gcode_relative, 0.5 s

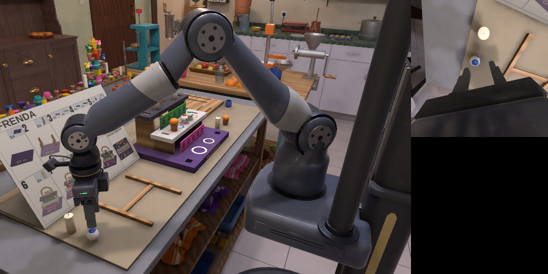R 492 345 81, 0 0 -100, 58 -82 0, 46. Base. Camera 11 779 595, 36 -82 -44, -91 -41 4

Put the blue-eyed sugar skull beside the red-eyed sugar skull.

G91 G1 X-1.9 Y11.0 Z-37.7 A-0.1 B0.1 C-1.5 S45.7
